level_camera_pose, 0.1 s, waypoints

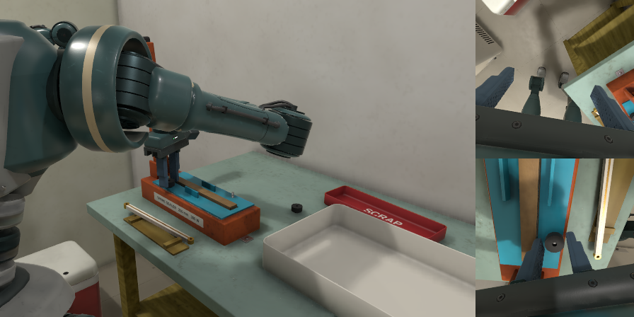R -162 382 897, 0 100 0, -46 0 -89, 32. L -423 270 1050, 0 100 0, 99 0 -12, 110. Base. Camera 462, 0 34 94, 100 0 0
R460596474500600500454500411032 L394568513500600500599500488110 B500500500

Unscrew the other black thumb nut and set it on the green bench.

B501500500
